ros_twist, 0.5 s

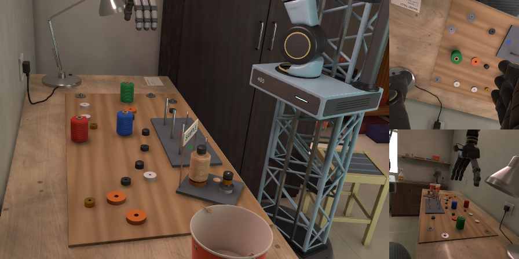R 490 -458 336, 0 0 -100, 0 100 0, 149, tips 0 -87 176, 30 85 179, 0 85 179, -30 85 179. Camera 1171 1009 623, -52 -75 -41, -85 52 11

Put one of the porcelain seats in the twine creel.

twist: {linear: {x: 0.086, y: 0.011, z: -0.098}, angular: {x: 0.00, y: 0.00, z: 0.02}}
gripper: {position: 0.115}
thumb: {thumb_x: 0.000, thumb_y: 0.023, thumb_z: 0.000}
index: {index_x: 0.000, index_y: -0.035, index_z: 0.000}
middle: {middle_x: 0.000, middle_y: -0.035, middle_z: 0.000}
ring: {ring_x: 0.000, ring_y: -0.035, ring_z: 0.000}
